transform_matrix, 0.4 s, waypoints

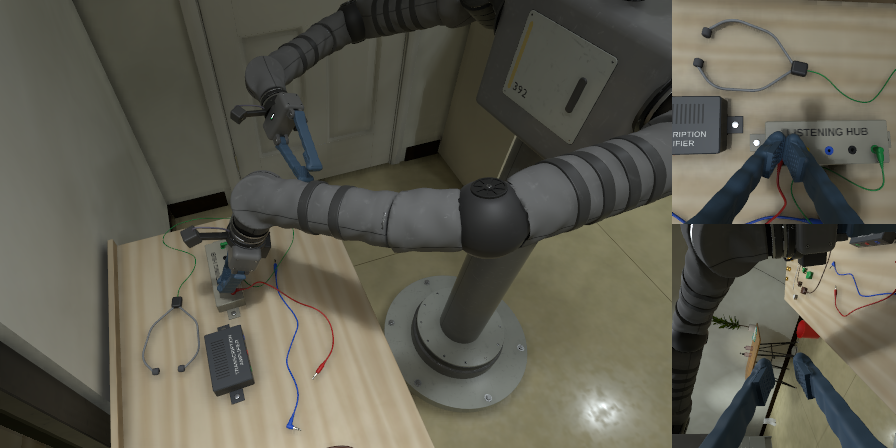R 500 -146 206, 3 97 -24, 41 -23 -88, 22. L 718 -66 64, 37 -12 -92, -30 -96 1, 0. Camera 723 413 784, -28 -56 -78, -89 45 0
right matrix: 0.912 0.408 0.035 0.500 0.067 -0.232 0.970 -0.146 0.404 -0.883 -0.239 0.206; gripper: 0.022
left matrix: 0.881 -0.296 0.370 0.718 -0.270 -0.955 -0.120 -0.066 0.389 0.005 -0.921 0.064; gripper: 0.000

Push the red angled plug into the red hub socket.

left matrix: 0.881 -0.295 0.370 0.719 -0.270 -0.956 -0.119 -0.066 0.389 0.005 -0.921 0.049
